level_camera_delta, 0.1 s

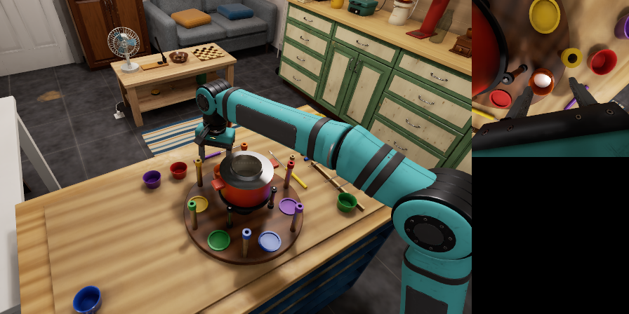R -47 627 655, -2 100 -5, -97 0 23, 72. Camera 726, 2 68 73, 100 -3 0

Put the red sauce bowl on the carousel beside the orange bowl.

R443502509486511504500
